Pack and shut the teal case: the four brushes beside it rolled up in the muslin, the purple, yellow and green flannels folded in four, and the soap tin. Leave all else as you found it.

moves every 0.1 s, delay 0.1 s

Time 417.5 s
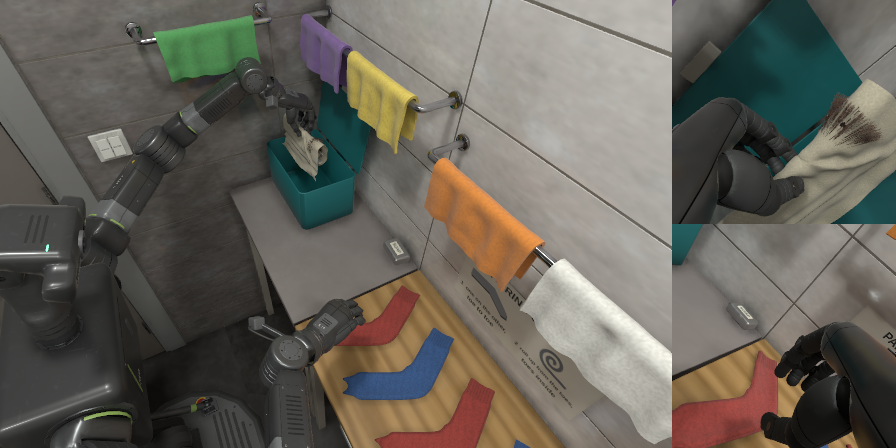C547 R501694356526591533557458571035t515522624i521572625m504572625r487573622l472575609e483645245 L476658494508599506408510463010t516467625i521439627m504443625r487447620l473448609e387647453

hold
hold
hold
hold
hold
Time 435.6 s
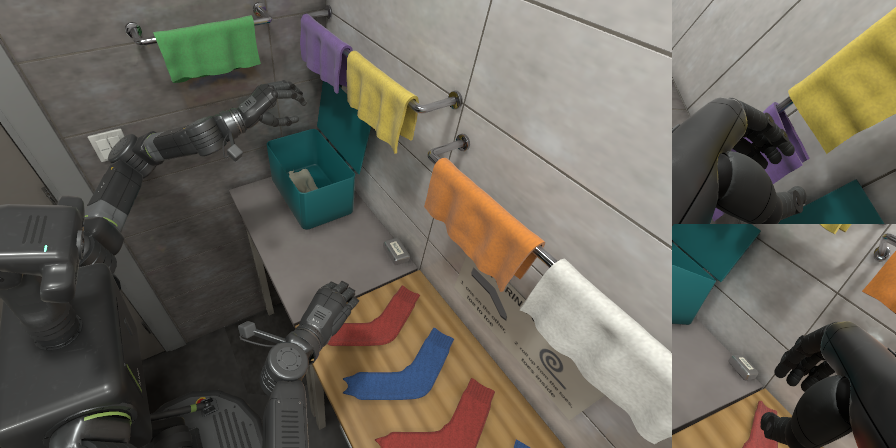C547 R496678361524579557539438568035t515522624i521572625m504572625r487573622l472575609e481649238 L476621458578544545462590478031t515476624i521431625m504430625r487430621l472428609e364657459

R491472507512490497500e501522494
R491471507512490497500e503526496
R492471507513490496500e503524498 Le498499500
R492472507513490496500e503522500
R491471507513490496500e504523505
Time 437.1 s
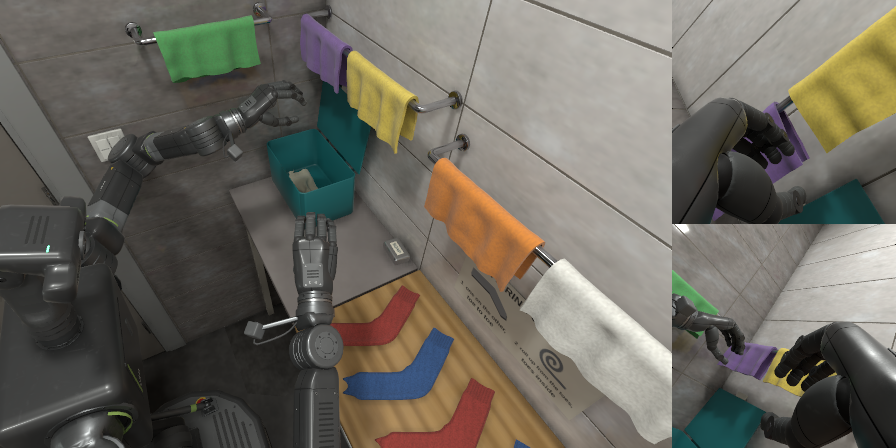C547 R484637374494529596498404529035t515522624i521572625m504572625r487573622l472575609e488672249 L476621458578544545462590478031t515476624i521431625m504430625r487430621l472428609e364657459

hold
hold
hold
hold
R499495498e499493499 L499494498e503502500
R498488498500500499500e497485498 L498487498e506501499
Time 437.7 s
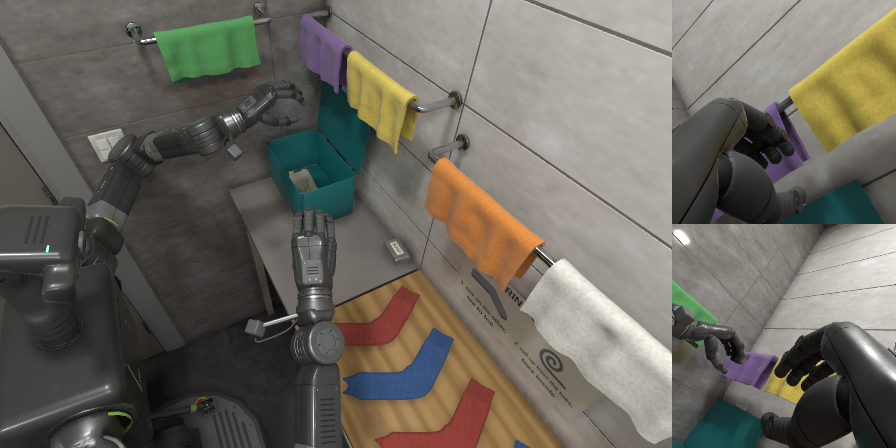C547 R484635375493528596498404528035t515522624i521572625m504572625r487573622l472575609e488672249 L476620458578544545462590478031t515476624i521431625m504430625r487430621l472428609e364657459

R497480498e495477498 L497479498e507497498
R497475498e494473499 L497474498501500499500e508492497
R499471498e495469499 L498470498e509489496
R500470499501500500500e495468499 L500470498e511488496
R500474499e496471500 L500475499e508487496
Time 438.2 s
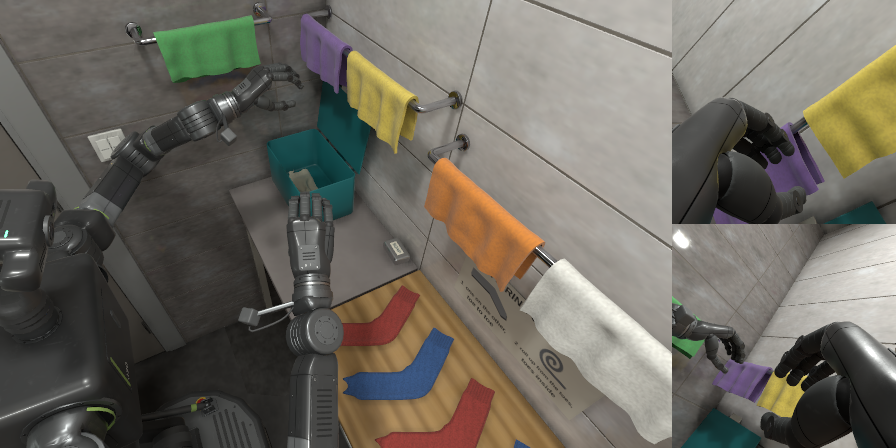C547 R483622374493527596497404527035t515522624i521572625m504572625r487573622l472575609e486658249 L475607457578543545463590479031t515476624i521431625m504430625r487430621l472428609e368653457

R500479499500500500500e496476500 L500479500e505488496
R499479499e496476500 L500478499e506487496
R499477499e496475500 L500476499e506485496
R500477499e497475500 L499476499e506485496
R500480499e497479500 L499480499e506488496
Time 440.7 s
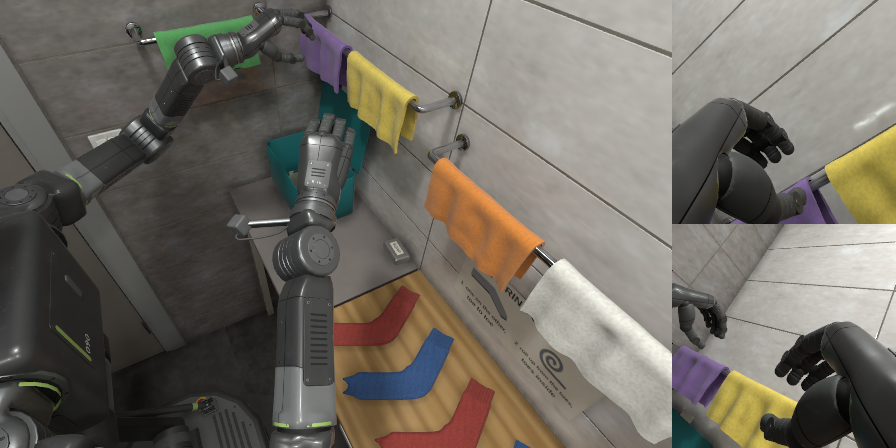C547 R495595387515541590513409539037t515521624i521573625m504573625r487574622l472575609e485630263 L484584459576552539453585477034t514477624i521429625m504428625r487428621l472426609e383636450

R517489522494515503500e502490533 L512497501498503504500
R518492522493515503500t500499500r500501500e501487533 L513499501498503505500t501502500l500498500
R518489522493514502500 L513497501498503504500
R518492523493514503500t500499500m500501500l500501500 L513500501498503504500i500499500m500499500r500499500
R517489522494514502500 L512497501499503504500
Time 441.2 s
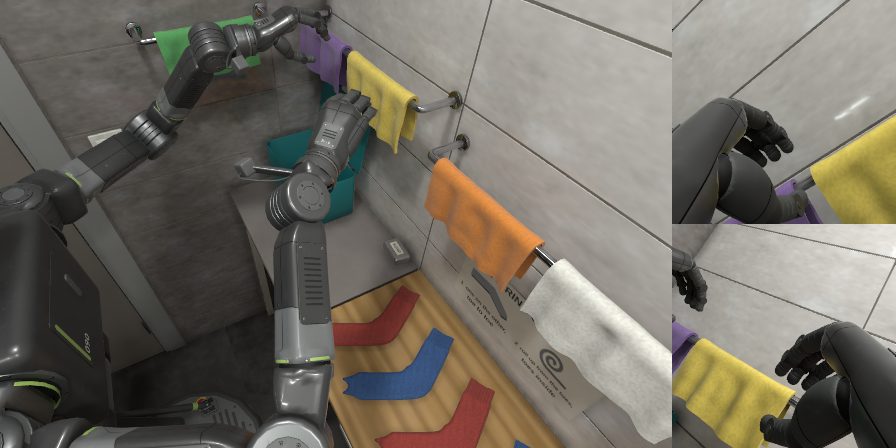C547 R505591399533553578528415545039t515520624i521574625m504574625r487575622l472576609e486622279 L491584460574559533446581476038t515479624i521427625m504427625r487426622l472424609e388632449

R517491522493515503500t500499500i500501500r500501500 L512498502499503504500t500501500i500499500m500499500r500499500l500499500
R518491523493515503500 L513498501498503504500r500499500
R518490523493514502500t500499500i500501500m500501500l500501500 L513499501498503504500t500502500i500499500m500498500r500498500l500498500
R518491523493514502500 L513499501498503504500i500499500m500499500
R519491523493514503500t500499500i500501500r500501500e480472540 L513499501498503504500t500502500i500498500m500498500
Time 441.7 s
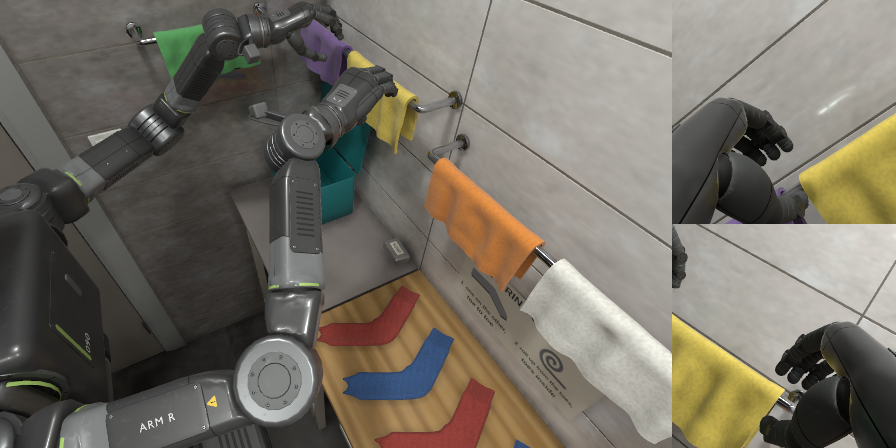C547 R516588411547563561543423547042t514519624i521575625m504576626r487576622l472578610e481611298 L497585462570566527439575477041t515481624i521425625m504425625r487424622l472422609e393627446

R519492523493514503500e475468541 L513498501498502504500
R518492521494514502500e471469540 L513500501498502504500
R515496517496511501500e473476534 L512502501499502503500
R513501513498507501500e478485526 L512505501
R512506508499503500500e486494517 L511508501
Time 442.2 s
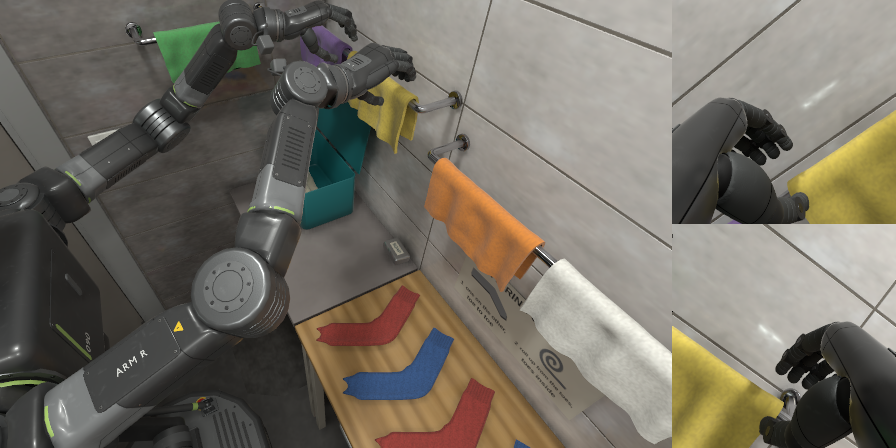C547 R525587421555571545556429544043t514518624i521576625m504576626r487576622l472578610e469598315 L504586464567570522433571477043t515482624i521424625m504424625r487424622l472422609e398623443

R510508506e490497512 L512510501500500500500
R508508504e493499509 L510509501
R505505503e494500507 L507506501
R502503501
hold
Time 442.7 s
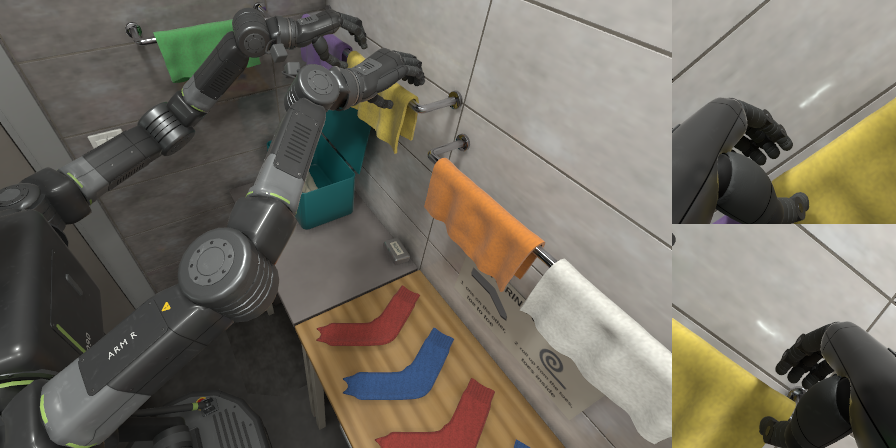C547 R529591424555571544556429544043t514518624i521576625m504576626r487576622l472578610e466597319 L508591465567571522433571477043t515482624i521424625m504424625r487424622l472422609e400625442

hold
hold
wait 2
R499499497
R499498496 L500499497
R499498496
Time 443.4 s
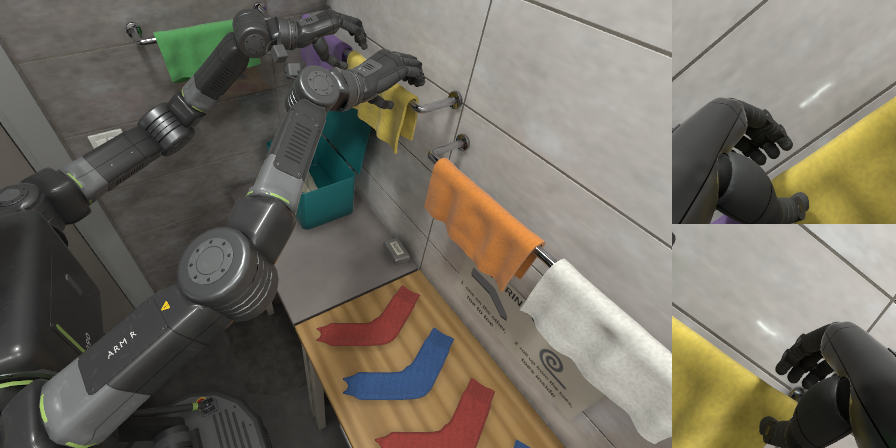C547 R529591424555571544556429544043t514518624i521576625m504576626r487576622l472578610e466597318 L508591465567570522433571477043t515482624i521424625m504424625r487424622l472422609e400625442

hold
hold
hold
R500500499 L500500499
R501502500i500499500m500499500r500499500 L501501499
R502504501 L503503499t500496500i500503500m500501500
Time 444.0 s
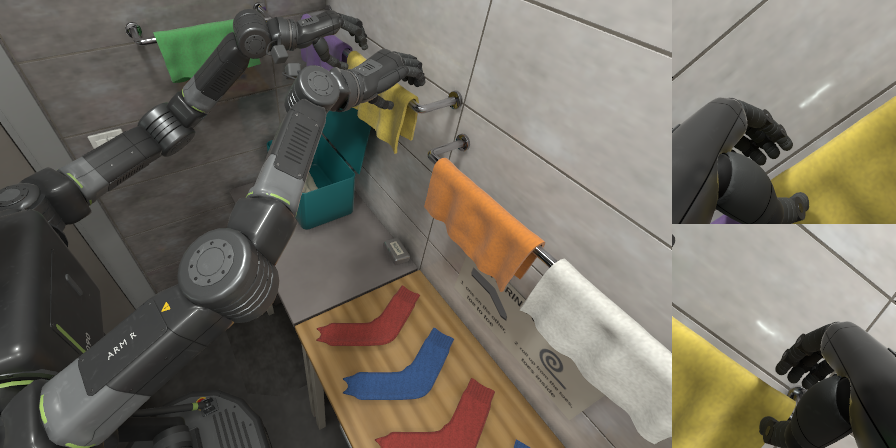C547 R529591423555571544556429544043t514518624i521576625m504576626r487576622l472578610e466598319 L509591465567570522433571477043t515482624i521424625m504424625r487424622l472422609e401625442

R503505501t501501500l501499500 L505504499t500499501i500502500m500502500r500501500l500501500
R504505501i500499500 L506505500t500496500i500502500
R505505501r500499500 L505505500t500501500
R503504501t500501500m500499500 L504504500501501501500r500501500
R501503501 L502503499t500501500
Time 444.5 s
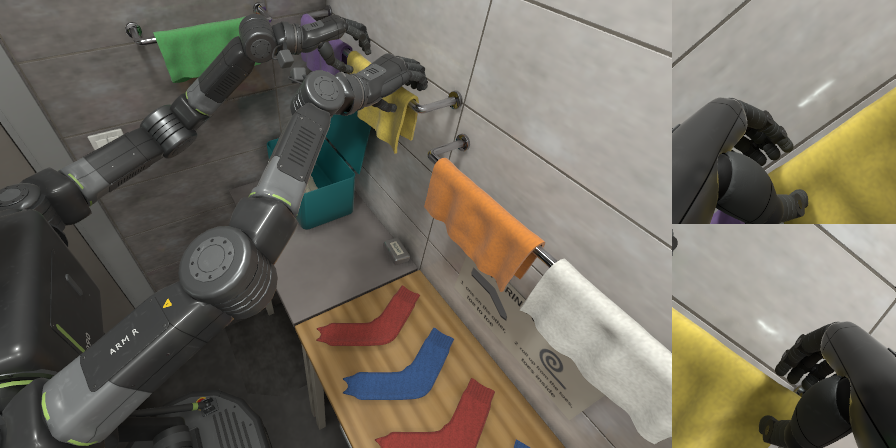C547 R531594425555571544556429544041t515519624i521574625m504575626r487575622l473577610e465600321 L511594465567571522433571477039t515480624i521426625m504425625r487425622l472423609e402626441

R500501499
hold
hold
hold
hold
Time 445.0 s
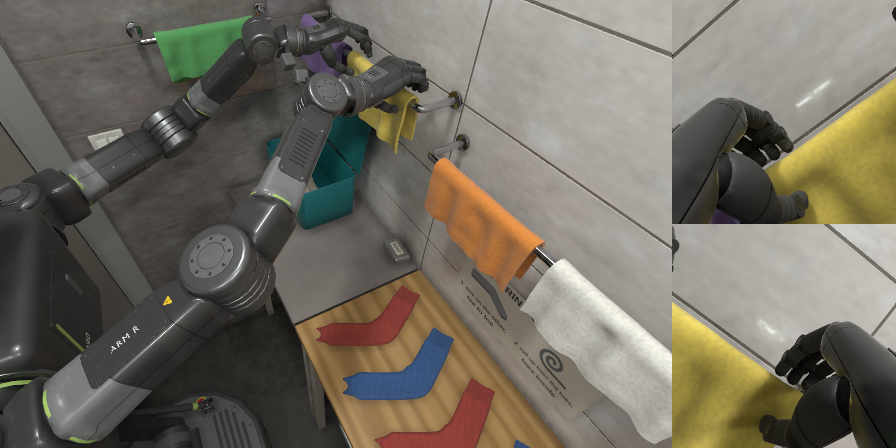C547 R532595426555571544556429544040t515519624i521574625m504574625r487575622l473577610e464600322 L512595466567571522432571478039t515480624i521426625m504426625r487425622l472423609e402626441

hold
Rt500501500i500499500m500499500r500497500l500497500 Lt500499500r500505500l501505500
Rt500505499i500497499m500498499 Lt500495500i500503500m500501500r500506500l501506500
Rt500502500i500498500m500498500l499500500 Lt500499500i500502500m500502500r500501500l500501500
Rt500502500m500499500r500495500l500496500 Lt500498500m500501500r500503500l500503500
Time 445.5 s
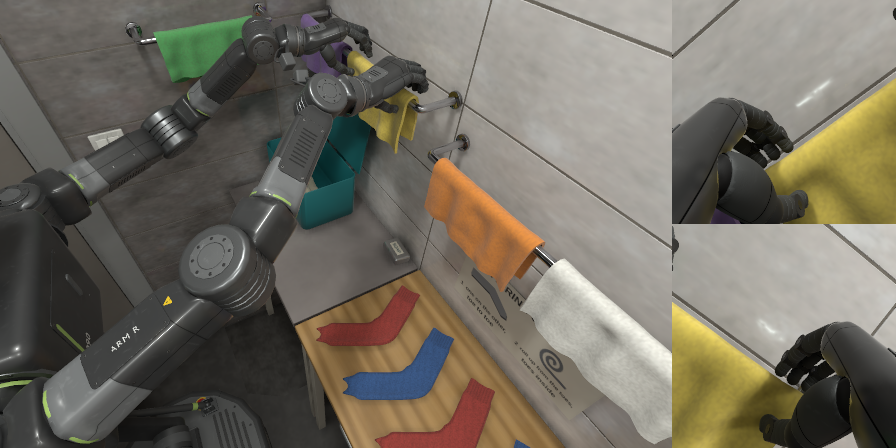C547 R532595426555571544556429544036t515522624i521572625m504573625r487572622l473574610e464600322 L512595466567571522432571478036t515478624i521428625m504426625r487430622l473428609e402626441

Rt500505500i500498500m500498500l500495500 Lt500494499i500503499m500503499r500503500l500503500
Rt500500501i501500500m500499500r500499500l500498500 Lt500499500i500501500m501500500r500501500l500501500
Rt500504500i500497500m500498500r500498500l500497500 Lt500496500i500503500m500501500r500502500l500502500
Rt500501500i500499500m500498500r500501500l500500499 Lt500500501m500503501r500499500l500499500
Rt500503499m500499500r500497500l500497500 Lt500498500i500501500m500501500r500502500l500502500
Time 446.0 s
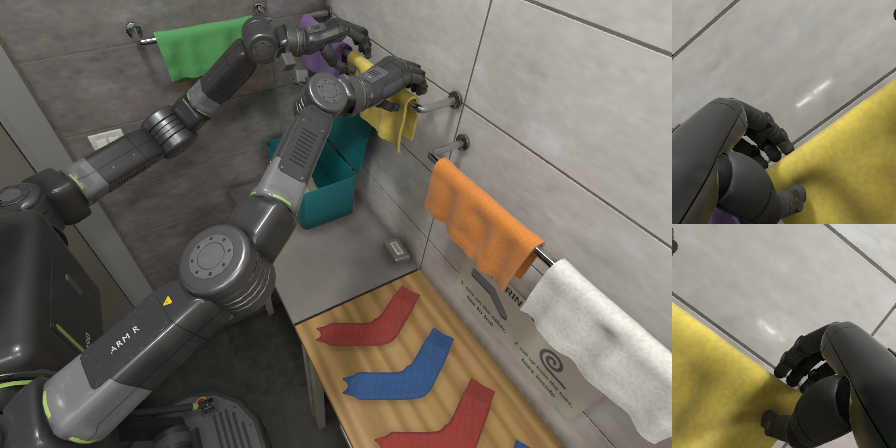C547 R532595426555571544556429544030t515525624i521570625m504570625r487568622l472570610e464600322 L512595466567571522432571478030t515474624i521431625m504428625r487432622l472430609e402626441

Rt500507499i500498500m500498500l500497500 Lt500501500m500501500r500499500l500499500
Rt500508498i500496499 Lt500498500i500501500m500501500r500502500l500503500
Rr500498500 Lt500494499i500503500m500502500r500503500l500504500
Rt500506499i500497500m500498500l500499500 Lt500491498i500504499
Ri500498500l500499500 Li500504499m500502499r500503500
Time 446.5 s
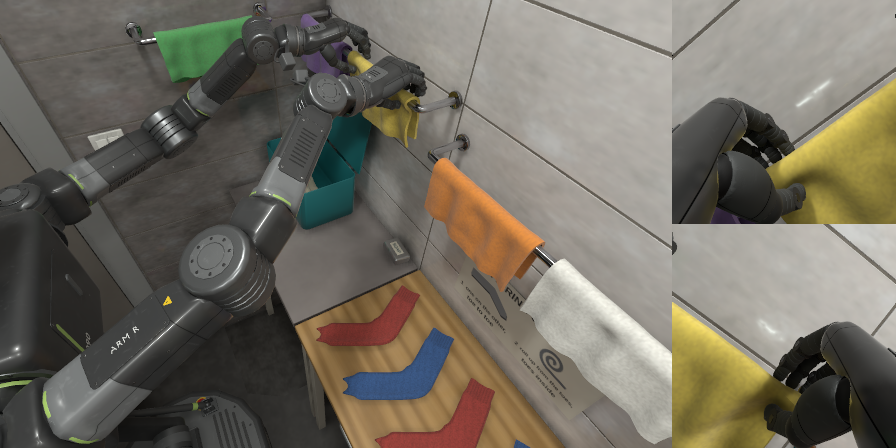C547 R532595426555571544556429544022t515530623i521567624m504568625r487565622l472567609e464600322 L512595466567571522432571478024t515471624i521433625m504431625r487434622l472433610e402626441

Rr500499500 Lt500494498m500502499l500502500
Rt500506499i500497500m500498500r500498500l500498500 L500498498
Rm500498499 Lm500501500
Rt500507498r500498500l500498500
Ri500496499m500498499r500498500l500498500
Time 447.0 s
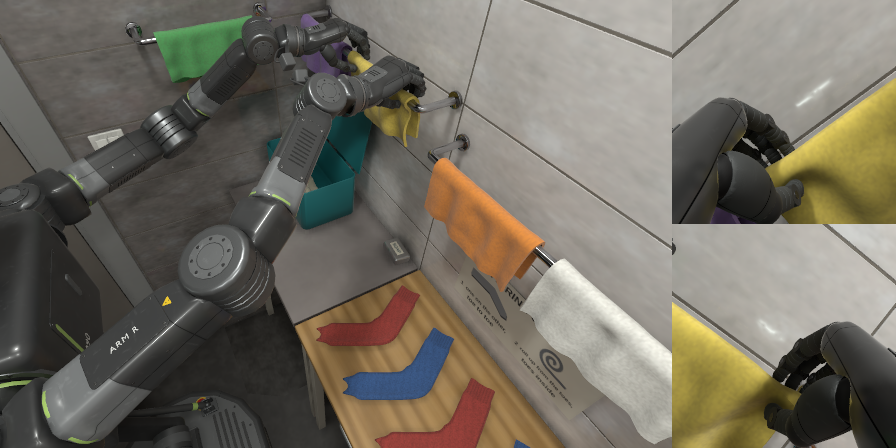C547 R531595426555571544556429544020t515531624i521566625m504565625r487563622l472565609e464600322 L512595466567571522432570478022t515470623i521434625m504433624r487436622l472435609e402626441

hold
hold
Rm500499500
hold
hold
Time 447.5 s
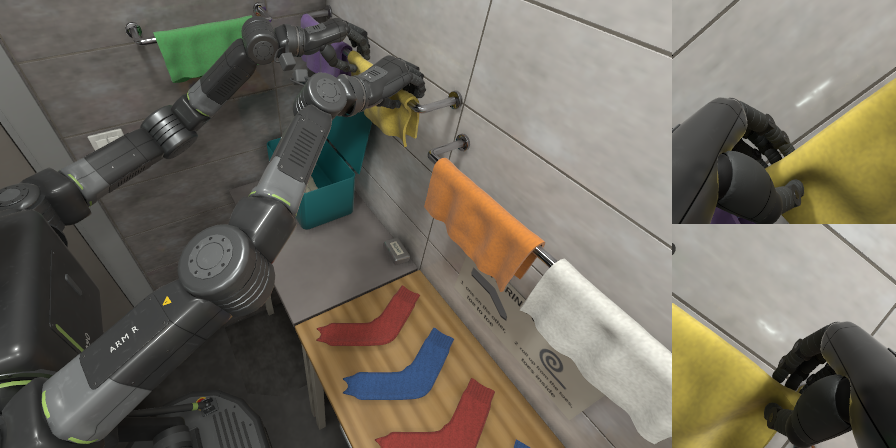C547 R532595426555571544556429544019t515531624i521565625m504565625r487562622l472563609e464600322 L512595466567571522432571478022t515470623i521434625m504433624r487436622l472435609e402626441

hold
hold
hold
hold
hold
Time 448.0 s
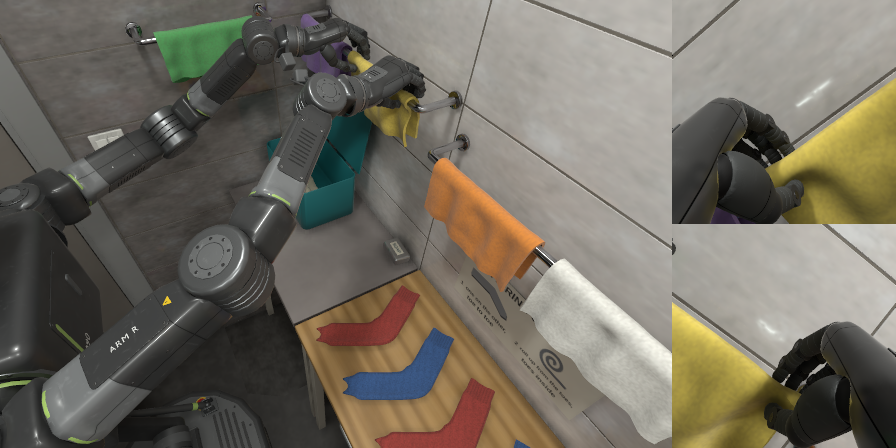C547 R532595426555571544556429544019t515531624i521565625m504565625r487562622l472563609e464600322 L512595466567571522432571478022t515470623i521434625m504433624r487436622l472435609e402626441

Rt501509498 L499498498t501492498i499504499
R499499497t501510498i500496499m500498500 L499497498t501491498m500501500
R498498497 L498496498
R498497497i499495499 L498496498i500504499r500501500
Rt500510497r500498500l500499500 L498496498m500501500
R498497497i500495499m500497499 L498496498t500491498i500504499
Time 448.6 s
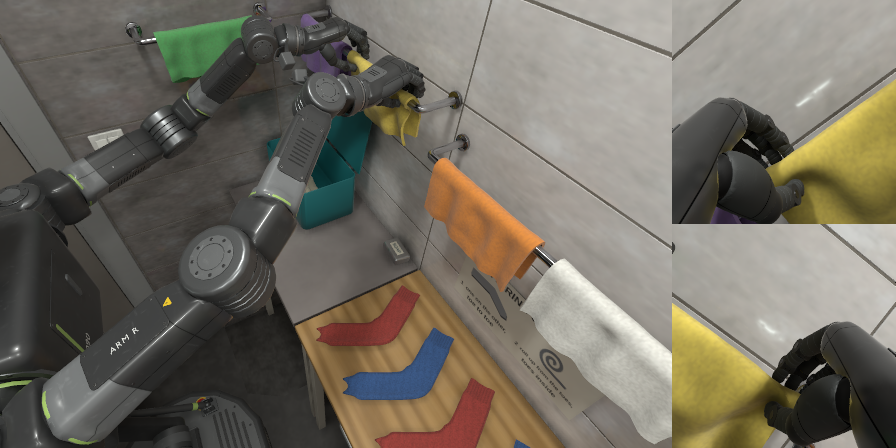C547 R531594425555571544556429544017t516532624i521565625m504564625r487562622l472563609e465599322 L512594465567571522432570478021t516470623i521435625m504434624r487437622l472435609e402625441

Ri500495499 L498496498r500501500
R499498496 L498497498t500491498i500504499
R500499497 L499498498t500491498m500501500r500501500l500501500
R500499497 L499498498i500503500
R499499498t500504499r501499500l500499500 Lt500492498r500501500l500501500
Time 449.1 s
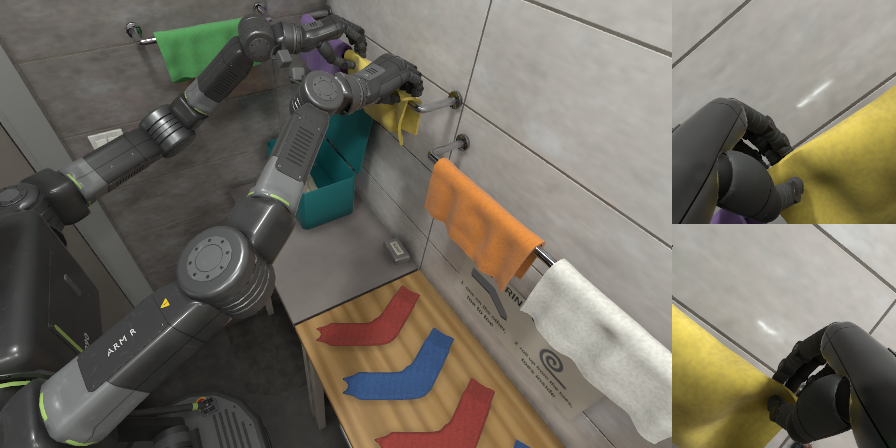C547 R530593425555571544556429544009t516538622i521561624m504563625r487561622l472562609e465599321 L510593465567571522433571478015t516467623i521438624m504435624r487438622l472436609e402625441

R499498497 L500499498i500502500m500501500r500501500l500501500
Rt500504499 L499499498t500494499i500502500r500502500l500501500
R499497497i500498499m500498499r500498499 Lt500495499m500502500l500502500
R498497497 L499499499t500495499i500502500
Rm500498500 L498499498i500503500m500502500r500502500l500502500
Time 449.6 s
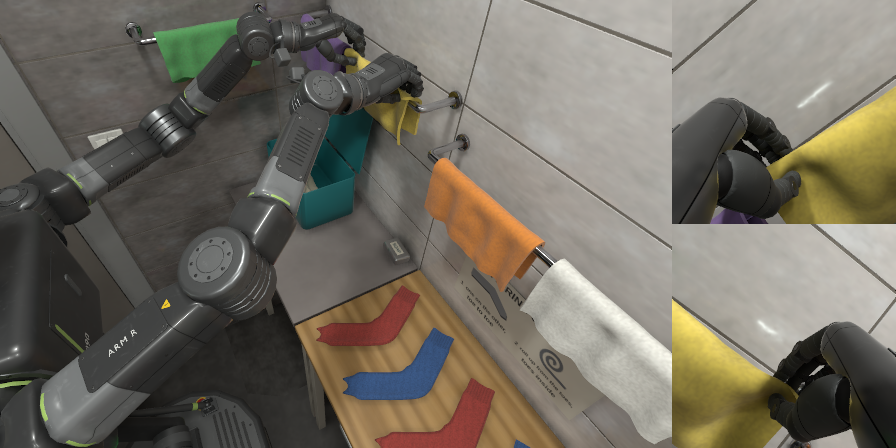C547 R530593424555571544556429544007t516540622i521561624m504562624r488559622l472561609e465599320 L510592465567571522433571478008t516462622i521440624m504437624r487440622l472438609e401625441

R498497497i500498500 L498498498t500495499i500503499
R498497497 Li500504499m500502500r500502500l500502500
R497497497 L498497498t500495499
R497497497t500504499i500497499m500498499l500499500 Lm500502500r500501500
R498497497 L497497498i500504499r500501500l501501500
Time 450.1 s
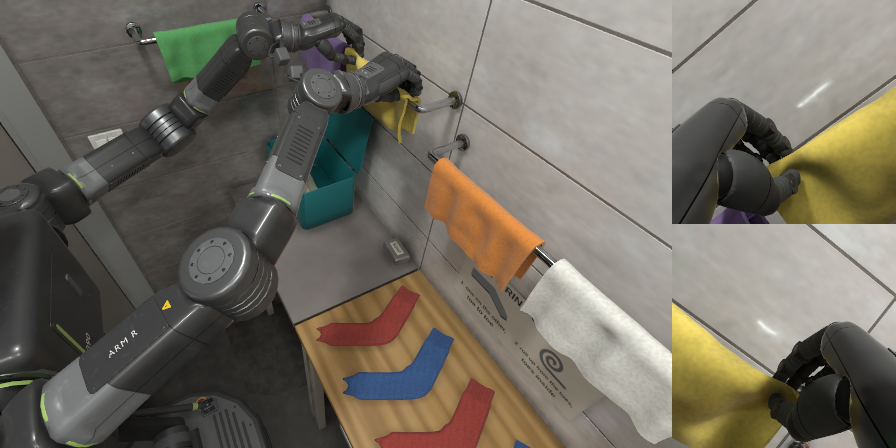C547 R530592424555571544556429544006t516540622i521560624m504561625r488559621l472561609e466598319 L509592465567571522432571478005t516460623i521441625m504439625r487442622l472441609e401625442

R498497497 L498497497i500505499m500502500r500502500l501502500
R498497496m500499500r500499500 L498497497t500495498
R498497496 L498497497t500494498m500502499
R498497496 L498497497i500505498m500502499r500501500
L497496497
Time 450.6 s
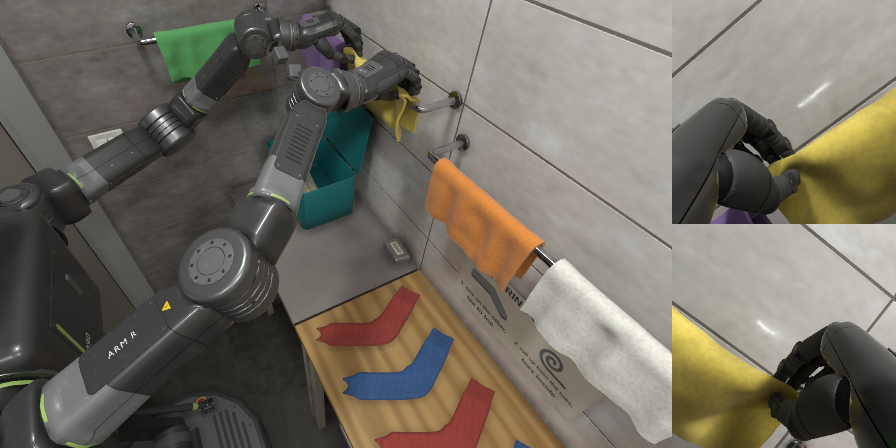C547 R529591423555571544556429544005t516541622i521560624m504561625r488558621l472560609e466597318 L509591465567571522433571478004t516460623i521441625m504440625r487444622l473443609e401625442

R497497497l501499500
L498497498
R497497497 L498497498
L498497497
hold
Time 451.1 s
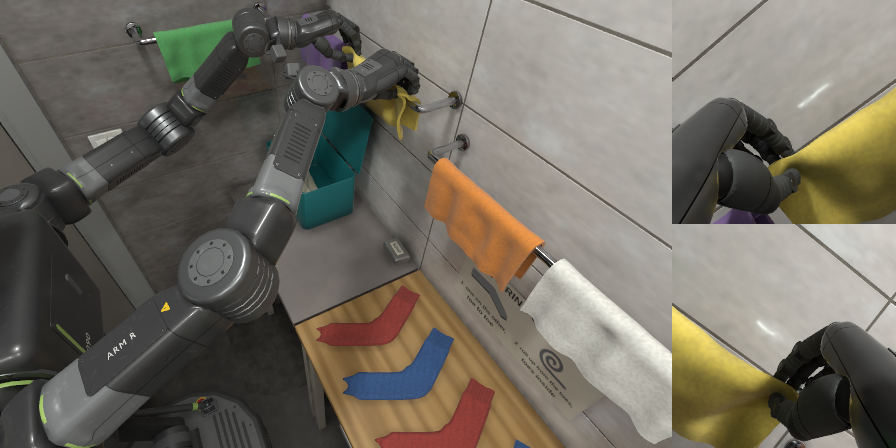C547 R528590423555571544556429544005t516541622i521560624m504561625r488558621l473559609e466597318 L508590464567571522432571478004t516459623i521441625m504441624r487445622l473443609e400624442

L499498498
hold
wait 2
R496495496t501509497i500494499m500497499 L497495496500499499500t500489496i499508498m500503499
R494490494500499500500t501512496i500493498m500496499 L494490495t501486494i499509497
R491484492 L490484493500498500500m500504499
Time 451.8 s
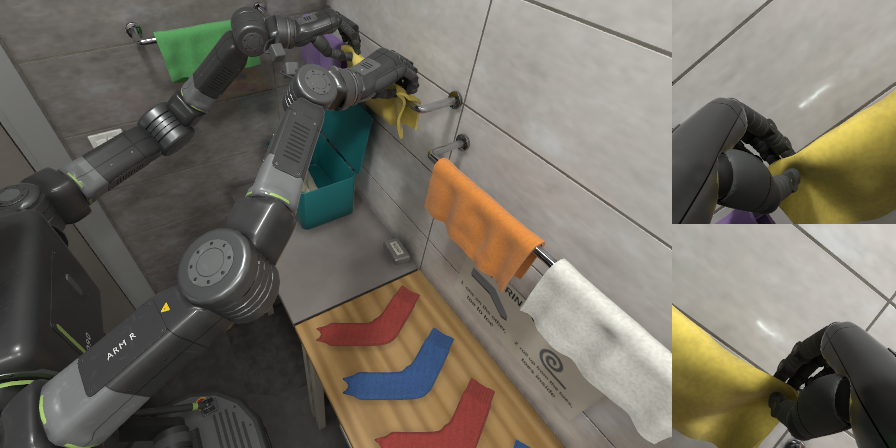C547 R527589423555571544555429544004t516541622i521560625m504560624r488558621l473559609e466596317 L507589464567571523433571478003t516459623i521442625m504441624r487445622l473443609e400624442

R489480490t501512495i499492497m500496498r500499500l500499500 L488480491500498500500i500510497r500501500l500501500
R485479489500499500500t501512495r500498500 L486479489500498500500
R484481488500499500500 L484481489500498500500t501486495
R481485488 L481484488m500504498
R478489486 L478488487t501485494r500501500l500501500
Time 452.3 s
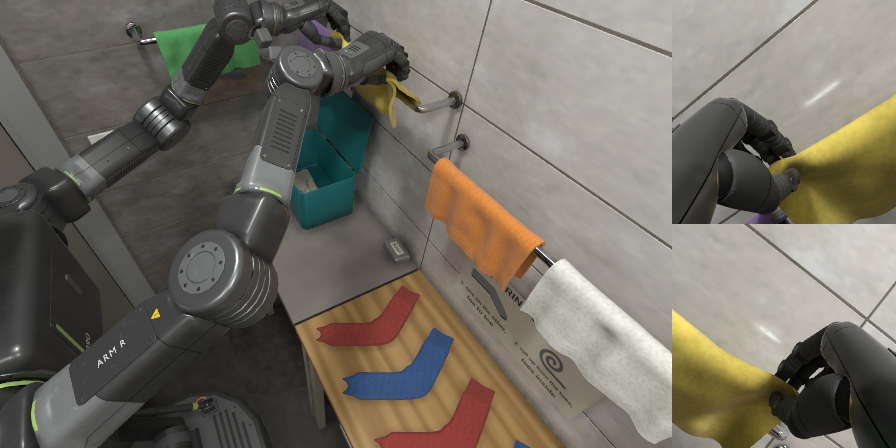C547 R520580418555571545555429545003t516542622i520560625m504560624r488556621l473558609e467591312 L500580459567570525434571475002t516459623i521442625m504441625r487445622l473444609e398621443

R475491484 L475491485t501485494i499510496
R474492483 L474493483e484500509
R474494483 L474494483
R475496483m501496499 L475496483
R477505484 L477504484
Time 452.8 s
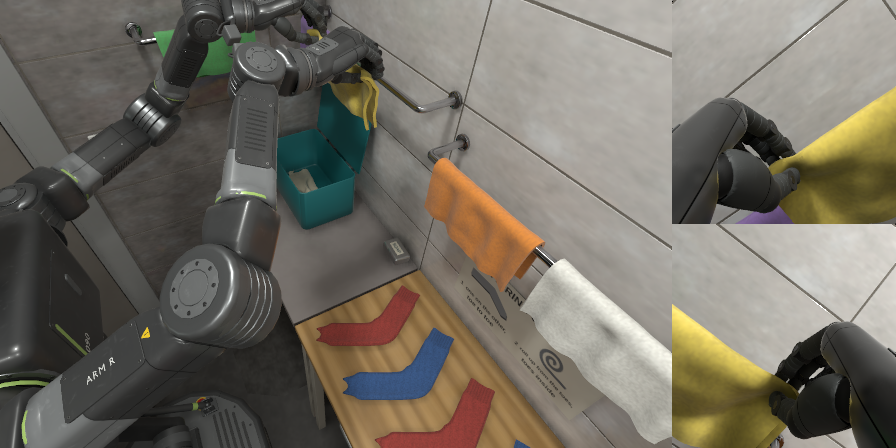C547 R508577411555571545555429545003t516542622i520560625m504560624r488556621l473558609e469586302 L487577452567570525434571475002t516458623i521442625m504442624r487446622l473444609e391621447

R481514485 L481514485
R484523486 L484523486
R486528487i500491497 L487528486
R489533488 L489532487
R493535489t501512495 L492535489
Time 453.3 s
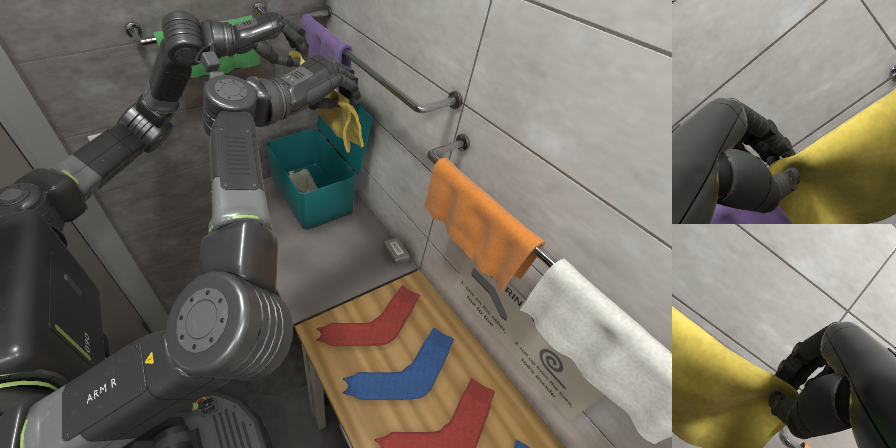C547 R500589405555571545555429545003t516542622i521560625m505560625r488556621l473558609e474589295 L479589446567570525434571475002t516458623i521442625m504442624r487446622l473444609e383630451

R498539493 L498539493499500501500
R503543496499500501500 L504543496
R508547499499500502500e511526499 L508546499499500502500
R510548499499500502500e511528500 L509547499e488521500
R509547500 L509547499500500502500
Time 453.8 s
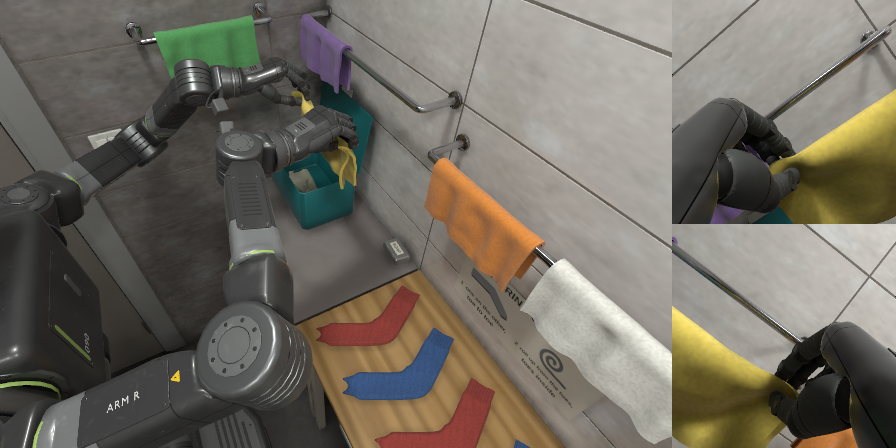C547 R502612404554572544556431545003t516542622i521560625m505560625r488556621l473558609e479600293 L481612445565572524433569474002t516458623i521442625m504442624r487446622l473444609e376642451

R508546499499500501500 L509546499
R507547499499500501500 L509547499500500502500
R508546499499500501500 L509546499
R509546500499500501500 L509546499499500501500
R511545500499500502500 L510544500499500501500
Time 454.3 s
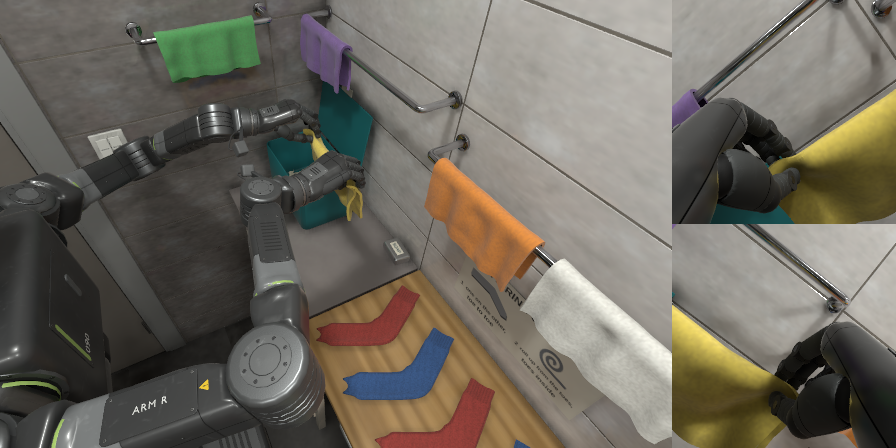C547 R506636404552574543557432547003t516542622i521560625m505559625r488556621l473558609e482613293 L486636445563574524431568474002t516459623i521442625m504442624r487446622l473444609e372654449

R512542502499500502500e500511507 L512542502499500502500
R513541504498500502500e497497509 L513541504499500503500
R513538506498500502500e494489514 L514539505499500503500
R513538506498500502500e492489519 L514538506499500503500
R515538506498500502500e491491521 L515537506499500503500
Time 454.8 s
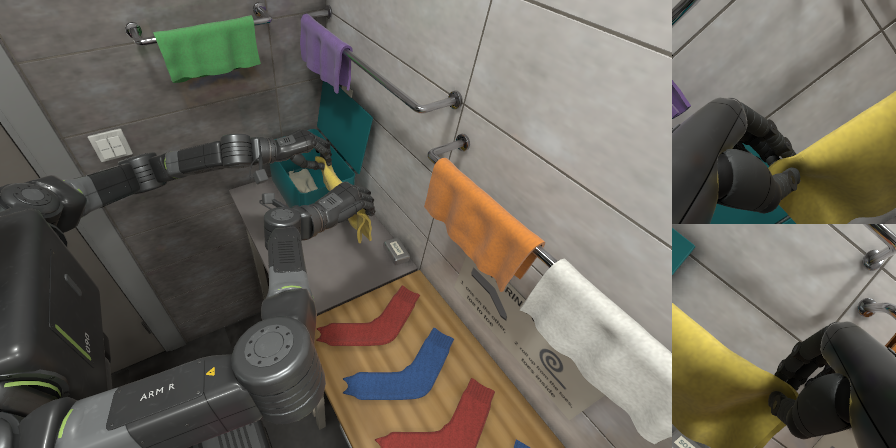C547 R513658407549577541559436549003t516542622i521560625m505559625r488556621l473558609e481614299 L493657448560577522428564473002t516459623i521442625m504442624r487446622l473444609e373662446

R515536505498500502500e490494524 L515537505
R515536505498500503500e490500525 L515537505499500502500
R515537505498500503500e489504526 L514538505499500503500
R515538505498500502500e488508527 L515537506499500503500
R514536505498500502500e489514526 L514536505500500503500
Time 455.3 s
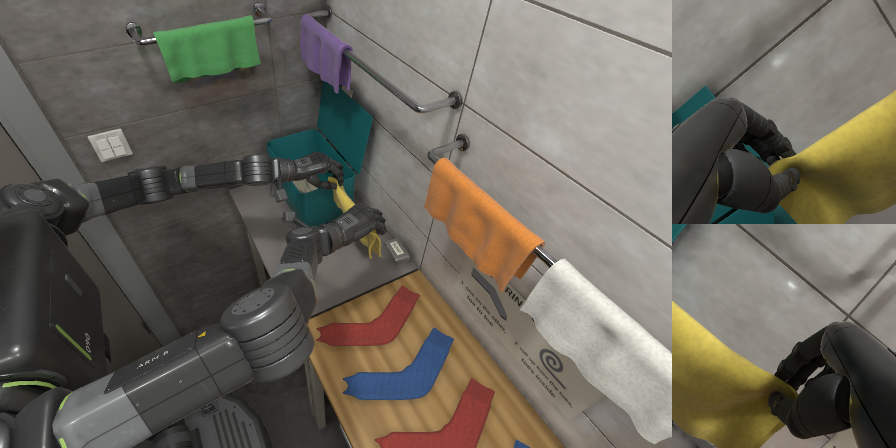C547 R521678410546580538562440551003t516542622i521560624m505559625r488556621l473558609e476614311 L501677451556580520425560471002t516459623i521442625m504442624r487446622l473444609e378668441

R511529505e491516520 L511529504500500502500
R507521503499500502500e493513515 L508521502
R503510501 L504510501500500501500
hold
hold
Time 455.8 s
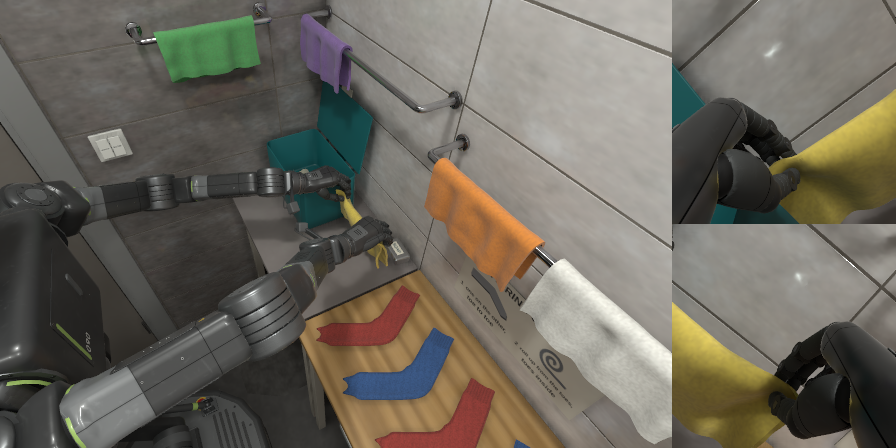C547 R525687412544582537563443552003t516542622i521560624m505559625r488556621l473558609e473619317 L505687453554582520423557471002t516459623i521442625m504442624r487446622l473444609e381670438

hold
hold
hold
hold
L500498499
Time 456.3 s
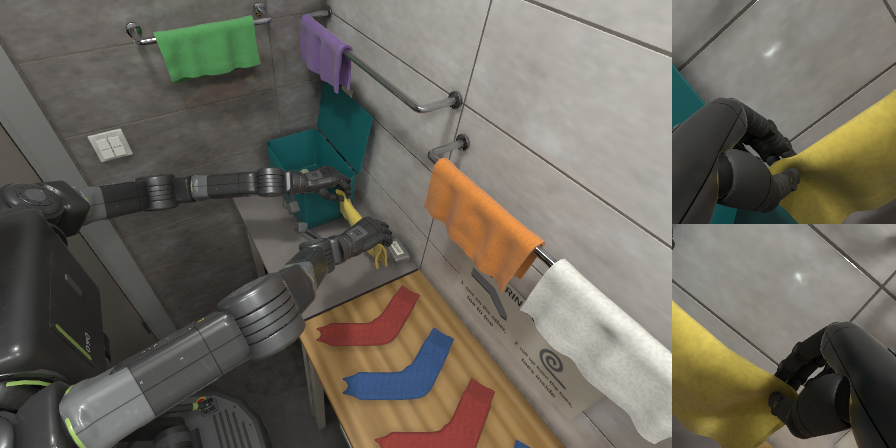C547 R524687412544582537563443552003t516542622i521560624m505559625r488556621l473558609e473619317 L505687453554582520423557471002t516459623i521442625m504442624r487446622l473444609e381670438

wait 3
R500499499
R500498499 L499498499
hold
Re500502500 Le501501503
Re500503500 Le501504504
Re500503499 Le502506504
R499497498e500502499 L500497498e502507504
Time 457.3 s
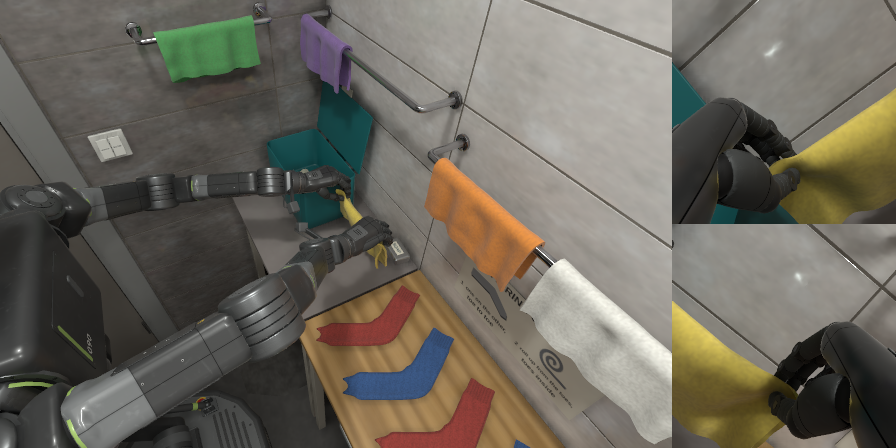C547 R524687412544582537563443552003t516542622i521560624m505559625r488556621l473558609e473619317 L504687453554582520423557471002t516459623i521442625m504442624r487446622l473444609e381671440

Re501503499 L500497498e502509505
Re501504498 Le502510506
R500497499e501504498 L499497499e502511506
Re501504498 Le503512506
Re501505498 Le503513507
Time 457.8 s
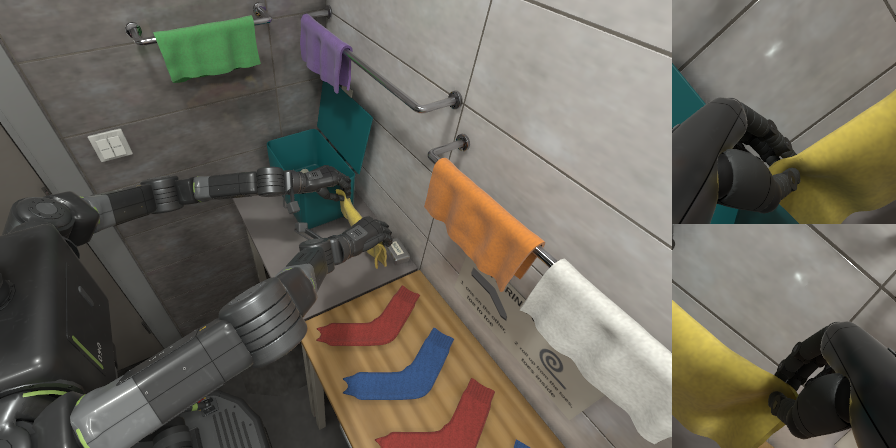C547 R524687412544582537563443552003t516542622i521560624m505559625r488556621l473558609e474621315 L504687453554582520423557471002t516459623i521442625m504442624r487446622l473444609e382676442

Re501505498 Le504514507
Re501505498 Le504514507
Re501505498 Le505514507
Re501506498 Le505514507
Re501506497 Le506514507
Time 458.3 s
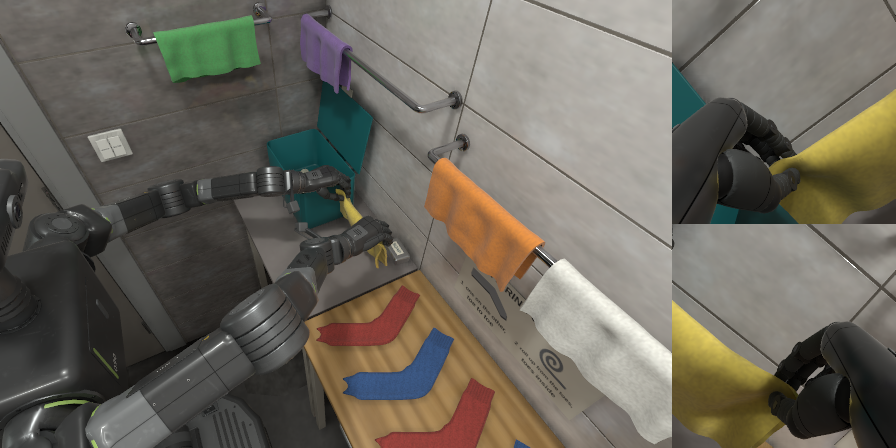C547 R525687412544582537563443552003t516542622i521560624m505559625r488556621l473558609e474623314 L504687453554582520423557471002t516459623i521442625m504442624r487446622l473444609e384684446

Re501506497 Le506515507
Re500506498 Le506515507
Re500506498 Le506514506
R499499498e500506498 Le506513505
Re501506499 L500499498e505511505
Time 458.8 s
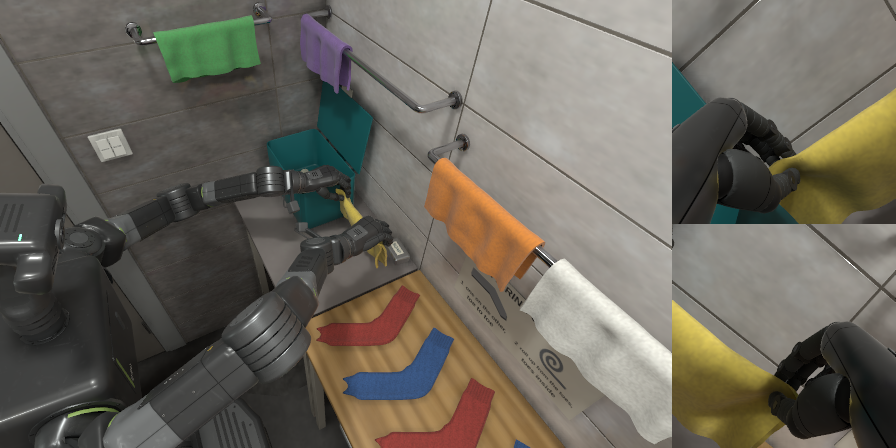C547 R525687412544582537563443552003t516542622i521560624m505559625r488556621l473558609e474626312 L504687453554582520423557471002t516459623i521442625m504442624r487446622l473444609e387691449

Re501506499 Le505510504
R500499499e500505500 Le504508503
R500500499e500505502 L499499499
Re500504502
hold
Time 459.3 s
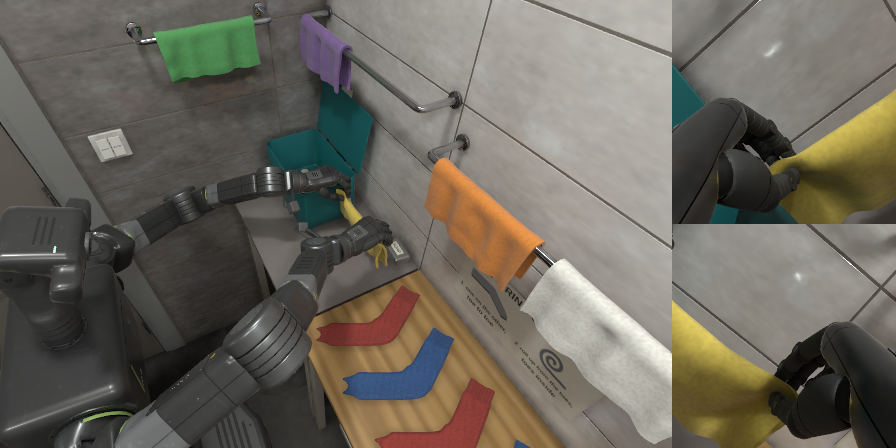C547 R525687412544582537563443552003t516542622i521560624m505559625r488556621l473558609e474627311 L504687453554582520423557471002t516459623i521442625m504442624r487446622l473444609e389694451

hold
hold
hold
hold
hold
R502503499e504507501 L502503500
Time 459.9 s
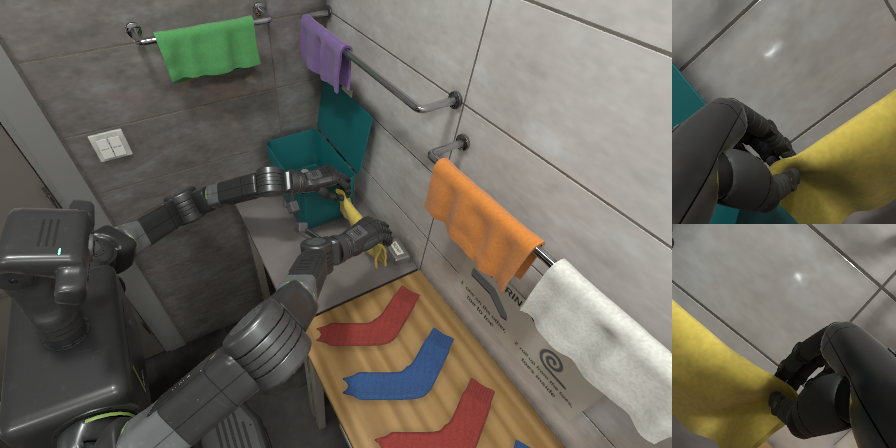C547 R525687412544582537563443552003t516542622i521560624m505559625r488556621l473558609e474628311 L504687453554582520423557471002t516459623i521442625m504442624r487446622l473444609e389694451

R504507501e507513502 L505508501
R508513502499501501500e511521503 L508514503499500501500
R510516504e512525504 L510517503499500502500
R510518503499500501500e513527502 L509518503499500502500
R506517502499500501500e512526500 L506517502500500502500
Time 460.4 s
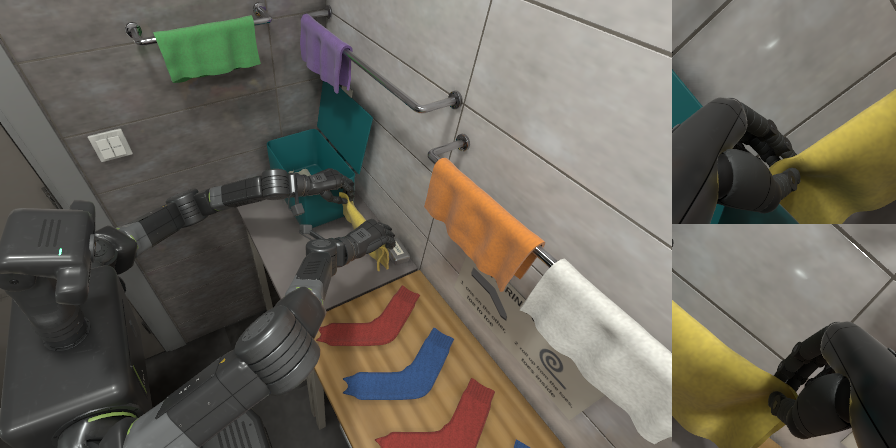C547 R528693414543583535564444552003t516542622i521560624m505559625r488556621l473558609e479637312 L508693455552583519422556471002t516459623i521442625m504442624r487446622l473444609e391696449

R501515498499500501500e511522498 L500515499
R495512496e510519494 L494512496500500501500
R491511494500500501500t501513495e510518493 L490511495
R489511494 L489510494499500501500
R489511493500500501500 L488510493
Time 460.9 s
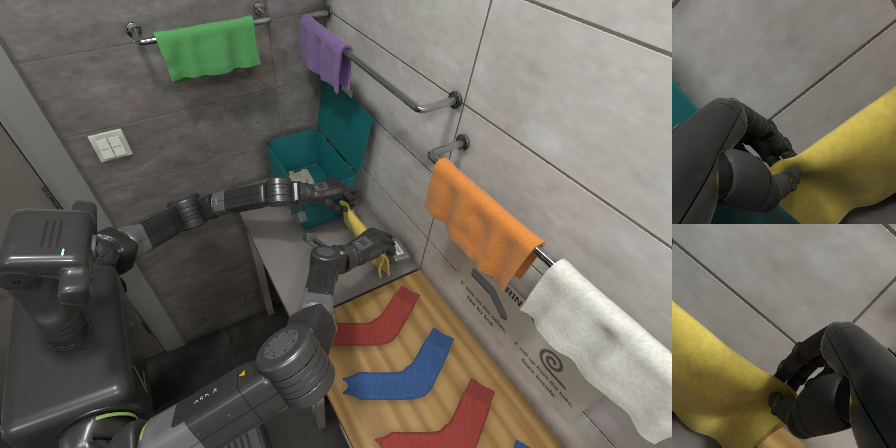C547 R527701413542584534565446553003t516542622i521560624m505559625r488556621l473558609e484645309 L506701454551584518421554471002t516459623i521442625m504442624r487446622l473444609e388699449

R487512493l500499500 L488512492500500501500
R487512493499500501500 L488511493500500501500
R487511493 L487511493
R487511492 L486511492500500501500
R486512492 L487511492
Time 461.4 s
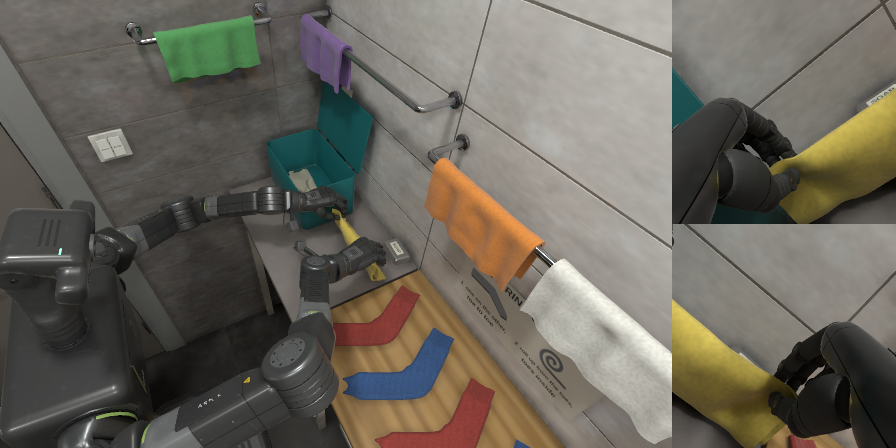C547 R521707410541585533566447554003t516542622i521560624m505559625r488556621l473557609e485647308 L500707451549585518420553470002t516459623i521442625m504442624r487446622l473444609e382703450

R487512492499500501500 L487512492500500501500
R487511492 L487511492
R487510493 L487510492
R487510493 L488510493499500501500
R488510493 L488510493
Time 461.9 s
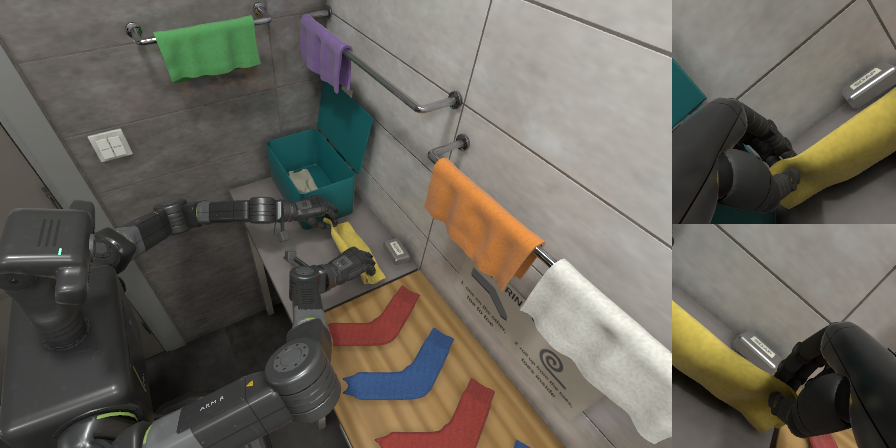C547 R514713407540586532566448554003t516542622i521560624m505559625r488556621l473557609e486649307 L494713448549585518420552470002t516459623i521442625m504442624r487446622l473444609e376705450

R488509493499500501500 L488509493500500501500
R488509493 L488509493
R488509493 L488508493500500501500
R488508493 L488508493
R489507493500500501500 L489506493
